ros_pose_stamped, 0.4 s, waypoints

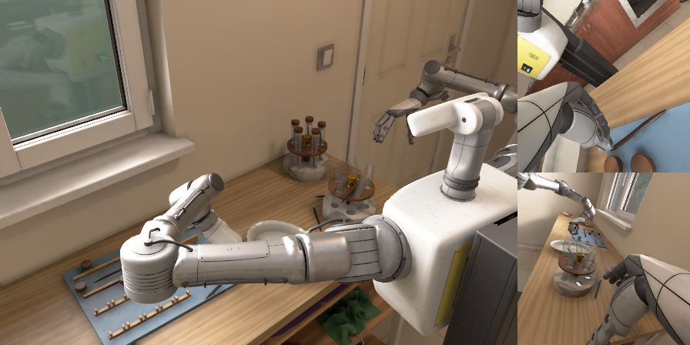R 559 -366 1025, -24 28 -93, 35 92 18, 104, tips 9 -10 133, 25 112 135, 6 113 135, -11 113 131. L 424 336 893, 9 -19 -98, 90 44 0, 0, tips 19 -45 122, 19 -58 123, 7 -48 72, -11 -45 64. Base. Camera -424 741 1799, 73 -42 -54, -51 -86 -1
right_pose: {position: {x: 0.5593, y: -0.3662, z: 1.0253}, orientation: {x: -0.162, y: -0.969, z: -0.119, w: 0.146}}
right_gripper: {position: 0.1037}
right_thumb: {thumb_x: 0.0088, thumb_y: -0.0100, thumb_z: 0.1331}
right_index: {index_x: 0.0249, index_y: 0.1123, index_z: 0.1349}
right_middle: {middle_x: 0.0065, middle_y: 0.1127, middle_z: 0.1353}
right_ring: {ring_x: -0.0113, ring_y: 0.1131, ring_z: 0.1313}
left_pose: {position: {x: 0.4242, y: 0.3363, z: 0.8935}, orientation: {x: 0.525, y: 0.845, z: -0.056, w: 0.088}}
left_gripper: {position: 0.0000}
left_thumb: {thumb_x: 0.0188, thumb_y: -0.0452, thumb_z: 0.1223}
left_index: {index_x: 0.0194, index_y: -0.0584, index_z: 0.1234}
left_middle: {middle_x: 0.0070, middle_y: -0.0476, middle_z: 0.0723}
left_ring: {ring_x: -0.0106, ring_y: -0.0453, ring_z: 0.0645}
base: {forward: 0.0000, left: 0.0000, turn_left: 0.000}

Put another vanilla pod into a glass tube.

right_thumb: {thumb_x: 0.0088, thumb_y: -0.0099, thumb_z: 0.1331}
right_index: {index_x: 0.0249, index_y: 0.1122, index_z: 0.1349}
right_middle: {middle_x: 0.0065, middle_y: 0.1127, middle_z: 0.1354}
right_ring: {ring_x: -0.0114, ring_y: 0.1130, ring_z: 0.1314}
left_pose: {position: {x: 0.4268, y: 0.3374, z: 0.8924}, orientation: {x: 0.525, y: 0.849, z: -0.037, w: 0.058}}
left_thumb: {thumb_x: 0.0173, thumb_y: -0.0390, thumb_z: 0.1220}
left_index: {index_x: 0.0184, index_y: -0.0630, index_z: 0.1234}
left_middle: {middle_x: 0.0071, middle_y: -0.0459, middle_z: 0.0763}
left_ring: {ring_x: -0.0106, ring_y: -0.0435, ring_z: 0.0691}
base: {forward: -0.0001, left: 0.0000, turn_left: 0.000}
